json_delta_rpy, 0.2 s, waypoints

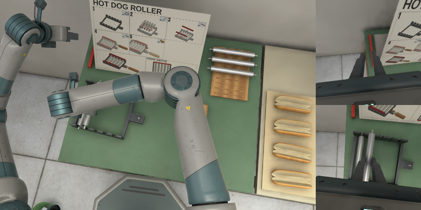R 484 201 924, 31 -4 -95, -13 -99 0, 21. L 706 301 1014, 47 -16 -87, -2 -99 17, 23. Base. Camera 208 -88 1911, 29 4 -96, 13 -99 -1

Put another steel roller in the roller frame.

{"right": {"position": {"x": -0.4, "y": 1.1, "z": -1.5}, "rotation": {"roll": 0.2, "pitch": 0.0, "yaw": -0.2}, "grip": 0.09}, "left": {"position": {"x": 0.0, "y": -0.5, "z": 0.2}}, "base": {"forward": 0.1, "left": 0.0, "turn_left": 0.0}}
